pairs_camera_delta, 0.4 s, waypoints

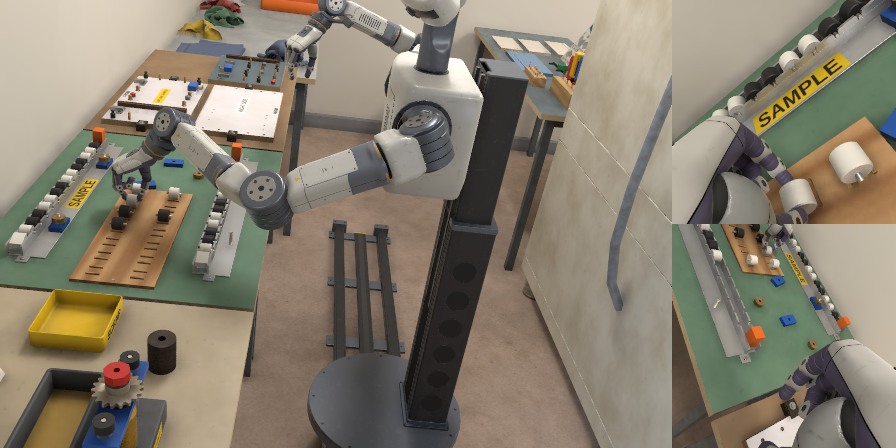R -106 -437 1989, -12 87 48, -77 23 -60, 25, tips 15 19 124, 15 75 125, 6 43 74, -10 40 66, -21 39 59. L -490 -70 1633, -12 87 48, 99 11 5, 11, tips 15 -28 124, 15 -63 126, 7 -44 74, -10 -40 66, -21 -39 59. Base. Camera 813, 12 -87 -48

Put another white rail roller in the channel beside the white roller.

R: rotation rx=+0.3 ry=-0.4 rz=-0.4 grip=-1 thumb thumb_x=+0 thumb_y=+1 thumb_z=+1 middle middle_x=+0 middle_y=+0 middle_z=+0 ring ring_x=+0 ring_y=+0 ring_z=+0 little little_x=+0 little_y=+0 little_z=+0 | L: position x=+3 y=-8 z=-4 rotation rx=-0.1 ry=-0.1 rz=+0.3 grip=-11 thumb thumb_x=+1 thumb_y=-15 thumb_z=-4 index index_x=+2 index_y=+15 index_z=-5 middle middle_x=+0 middle_y=+0 middle_z=-5 ring ring_x=+0 ring_y=+0 ring_z=-5 little little_x=+1 little_y=-1 little_z=-4 | base forward=+0 left=+1 turn_left=+0.0
